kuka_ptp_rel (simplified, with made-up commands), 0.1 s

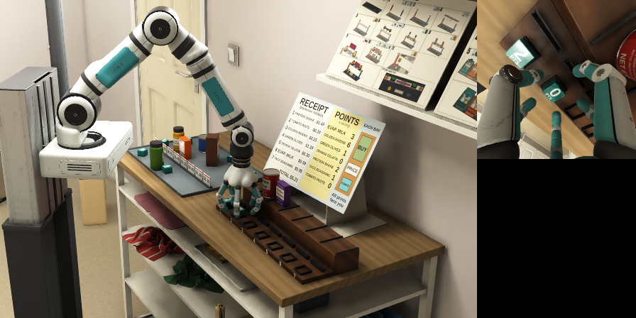R joints -8 39 111 4 31 62, 539 75 50, -3 3 -100, 54 -84 -4, 75, tips 0 -46 147, 51 -16 147, 27 37 146, -27 37 146, -43 -14 146. Torso joints 779. Base. Camera 746 -1948 1003, -10 93 -36, 99 10 0

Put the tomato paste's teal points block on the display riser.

PTP_REL {A1 -0.60, A2 -1.71, A3 0.38, A4 -0.18, A5 1.35, A6 0.27}
SET_index({index_x -5.3, index_y 1.4, index_z -0.7})
